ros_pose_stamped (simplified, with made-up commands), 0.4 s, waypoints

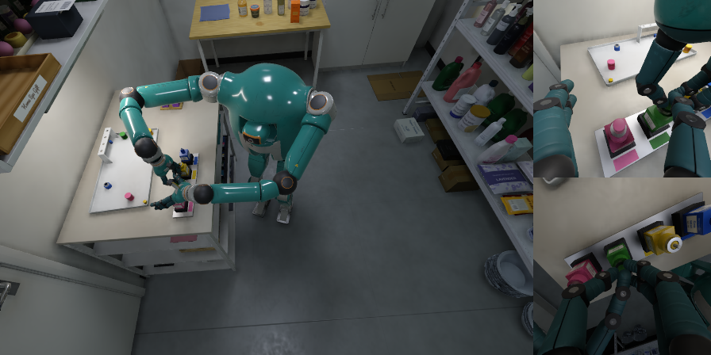R 408 -288 983, -10 1 -99, -99 -2 10, 5, tips 0 -12 145, 12 10 147, -12 11 147. L 480 -286 990, -3 -89 -45, -100 5 -2, 126, tips 0 75 145, 12 -74 147, -12 -74 147. Base. Camera 793 305 1874, -48 -21 -85, -32 95 -5
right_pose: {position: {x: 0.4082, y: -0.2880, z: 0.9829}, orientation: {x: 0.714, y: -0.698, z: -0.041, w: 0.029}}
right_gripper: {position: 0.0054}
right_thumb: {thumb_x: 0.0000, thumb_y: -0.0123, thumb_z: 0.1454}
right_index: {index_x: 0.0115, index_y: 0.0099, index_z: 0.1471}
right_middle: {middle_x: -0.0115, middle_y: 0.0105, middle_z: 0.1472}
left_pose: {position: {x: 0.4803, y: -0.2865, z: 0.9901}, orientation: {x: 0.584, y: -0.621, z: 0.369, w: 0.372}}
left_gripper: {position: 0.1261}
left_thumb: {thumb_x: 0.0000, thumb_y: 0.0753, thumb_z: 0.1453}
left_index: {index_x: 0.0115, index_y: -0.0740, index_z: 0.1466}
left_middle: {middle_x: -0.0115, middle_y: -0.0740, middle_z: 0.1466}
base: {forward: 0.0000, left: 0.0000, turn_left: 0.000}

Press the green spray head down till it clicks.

right_pose: {position: {x: 0.4088, y: -0.2885, z: 0.9833}, orientation: {x: 0.714, y: -0.698, z: -0.041, w: 0.030}}
right_gripper: {position: 0.0079}
right_thumb: {thumb_x: 0.0000, thumb_y: -0.0140, thumb_z: 0.1455}
right_index: {index_x: 0.0115, index_y: 0.0119, index_z: 0.1471}
right_middle: {middle_x: -0.0115, middle_y: 0.0123, middle_z: 0.1474}
left_pose: {position: {x: 0.4799, y: -0.2781, z: 1.0044}, orientation: {x: 0.578, y: -0.632, z: 0.377, w: 0.353}}
left_thumb: {thumb_x: 0.0000, thumb_y: 0.0710, thumb_z: 0.1474}
base: {forward: 0.0000, left: 0.0001, turn_left: 0.000}
